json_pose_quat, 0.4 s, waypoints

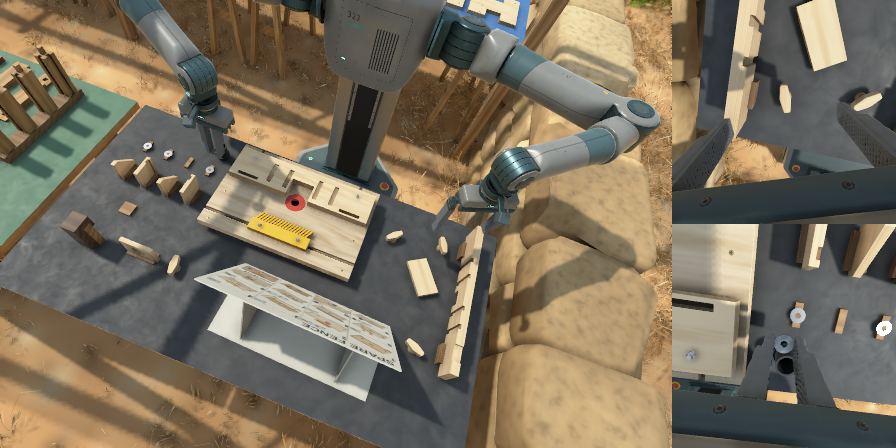R 486 -311 888, 1 -1 -100, 0 -100 1, 23. L 470 407 942, -1 0 -100, 38 -93 -1, 128. Base. Camera 1047 154 1748, -48 -6 -87, -34 93 13
{"right": {"position": [0.486, -0.311, 0.888], "rotation": [0.004, 1.000, 0.002, 0.003], "gripper": 0.023}, "left": {"position": [0.470, 0.407, 0.942], "rotation": [0.002, -0.981, -0.192, 0.002], "gripper": 0.128}, "base": [0.000, 0.000, 0.000]}

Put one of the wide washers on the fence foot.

{"right": {"position": [0.454, -0.208, 0.926], "rotation": [0.001, 1.000, 0.005, 0.000], "gripper": 0.001}, "left": {"position": [0.469, 0.408, 0.941]}}
